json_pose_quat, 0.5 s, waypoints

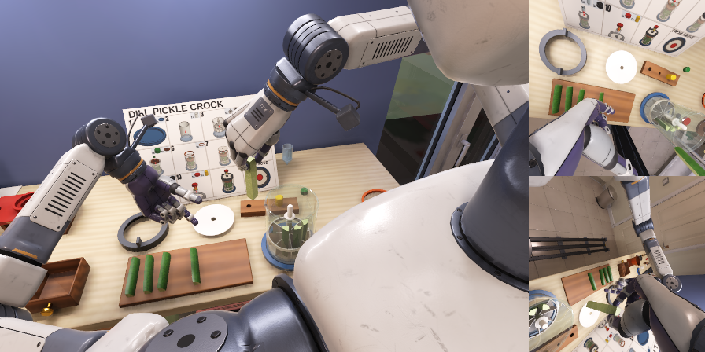R 411 64 306, 45 -5 -89, -23 96 -18, 5, tips 16 32 124, 15 62 126, 6 43 69, -10 41 61, -22 40 55. L 450 184 187, -64 -66 -38, -41 -12 90, 71, tips 15 12 123, 15 -105 124, 6 -43 73, -10 -41 63, -22 -40 56. Base. Camera 2 203 621, 72 -29 -63, -39 -92 -2
{"right": {"position": [0.411, 0.064, 0.306], "rotation": [0.225, -0.135, 0.963, -0.060], "gripper": 0.005, "thumb": [0.016, 0.032, 0.124], "index": [0.015, 0.062, 0.126], "middle": [0.006, 0.043, 0.069], "ring": [-0.010, 0.041, 0.061], "little": [-0.022, 0.040, 0.055]}, "left": {"position": [0.450, 0.184, 0.187], "rotation": [0.533, 0.734, -0.392, -0.154], "gripper": 0.071, "thumb": [0.015, 0.012, 0.123], "index": [0.015, -0.105, 0.124], "middle": [0.006, -0.043, 0.073], "ring": [-0.010, -0.041, 0.063], "little": [-0.022, -0.040, 0.056]}, "base": [0.000, 0.000, 0.000]}

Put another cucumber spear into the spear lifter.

{"right": {"position": [0.410, -0.041, 0.303], "rotation": [0.172, 0.339, 0.911, -0.163], "gripper": 0.000, "thumb": [0.015, 0.037, 0.123], "index": [0.016, 0.057, 0.124], "little": [-0.021, 0.040, 0.055]}, "left": {"position": [0.447, 0.201, 0.123], "rotation": [0.271, 0.735, -0.617, -0.078], "gripper": 0.072, "thumb": [0.016, 0.012, 0.123], "middle": [0.006, -0.044, 0.073], "ring": [-0.010, -0.040, 0.066], "little": [-0.022, -0.040, 0.059]}}
